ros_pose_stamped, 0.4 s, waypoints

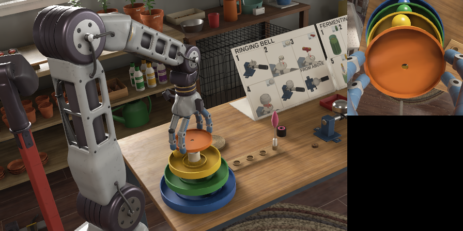R 639 17 193, 0 -1 -100, 100 1 0, 108, tips 19 -63 147, 18 62 147, -18 62 147, -18 -63 146. Base. Camera -135 -679 835, 63 62 -48, 65 -75 -12
pose: {position: {x: 0.6394, y: 0.0166, z: 0.1927}, orientation: {x: 0.705, y: 0.709, z: -0.003, w: 0.002}}
gripper: {position: 0.1084}
thumb: {thumb_x: 0.0187, thumb_y: -0.0626, thumb_z: 0.1471}
index: {index_x: 0.0184, index_y: 0.0619, index_z: 0.1469}
middle: {middle_x: -0.0184, middle_y: 0.0624, middle_z: 0.1470}
ring: {ring_x: -0.0184, ring_y: -0.0630, ring_z: 0.1465}
base: {forward: 0.0000, left: 0.0000, turn_left: 0.000}

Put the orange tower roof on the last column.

pose: {position: {x: 0.6385, y: 0.0162, z: 0.1887}, orientation: {x: 0.705, y: 0.709, z: -0.004, w: 0.002}}
gripper: {position: 0.0940}
thumb: {thumb_x: 0.0184, thumb_y: -0.0490, thumb_z: 0.1486}
index: {index_x: 0.0184, index_y: 0.0375, index_z: 0.1486}
middle: {middle_x: -0.0184, middle_y: 0.0399, middle_z: 0.1495}
ring: {ring_x: -0.0184, ring_y: -0.0380, ring_z: 0.1484}
base: {forward: -0.0002, left: -0.0002, turn_left: 0.000}
